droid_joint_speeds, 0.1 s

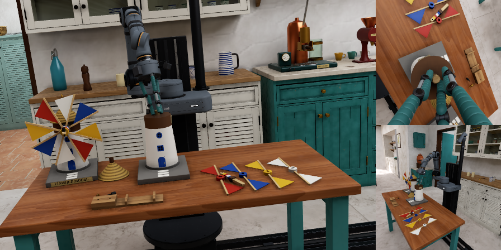R joints 72 -82 -1 126 -3 38 66, 456 -68 251, 37 13 -92, 86 31 40, 24. Torso joints 691. Base. Camera 2079 -60 583, -97 6 -24, 9 99 -9

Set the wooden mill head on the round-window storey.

[0.00, 0.00, 0.00, 0.00, 0.00, 0.00, 0.00, 0.70, 0.000, 0.000, 0.000, 0.00]
